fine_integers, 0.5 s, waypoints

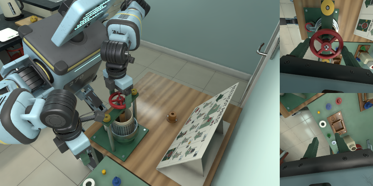R 503 -346 1038, 1 0 -100, 98 -22 1, 48. L 452 -97 1043, -1 -1 -100, 98 -19 0, 88. Base. Camera 830 -473 1578, -43 58 -69, 82 58 -3
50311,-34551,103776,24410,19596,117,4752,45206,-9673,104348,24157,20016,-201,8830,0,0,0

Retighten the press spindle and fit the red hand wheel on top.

49424,-31026,104243,24122,19956,127,4752,47394,-7586,109171,23119,21186,-112,7859,-15,13,-1
